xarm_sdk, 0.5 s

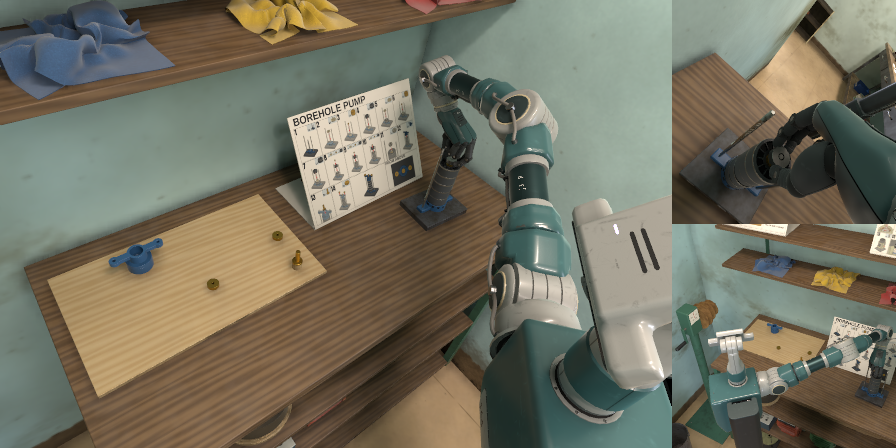R 125 -730 190, 0 0 -100, -83 56 0, 19, tips 13 30 124, 24 64 125, 6 64 125, -10 40 61, -21 39 55. Base. Camera 340 259 886, 4 -69 -72, -98 -18 12
arm.set_servo_cartesian([125.0, -730.2, 189.6, -180.0, 0.1, -124.3])
arm.set_gripper_position(169)
arm.move_thumb(13.4, 29.8, 124.1)
arm.move_index(23.9, 63.5, 124.8)
arm.move_middle(6.4, 64.3, 125.0)
arm.move_ring(-9.7, 39.8, 61.2)
arm.move_little(-21.1, 39.4, 55.2)
base.move(0.0, 0.0, 0.0)

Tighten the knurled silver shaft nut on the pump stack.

arm.set_servo_cartesian([125.1, -728.9, 189.3, -179.8, -0.3, -80.1])
arm.set_gripper_position(206)
arm.move_thumb(13.1, 27.9, 124.3)
arm.move_index(24.0, 65.8, 124.8)
arm.move_middle(6.4, 66.6, 125.0)
arm.move_ring(-9.5, 40.0, 63.3)
arm.move_little(-20.7, 38.6, 56.2)
base.move(0.0, -0.1, 0.0)
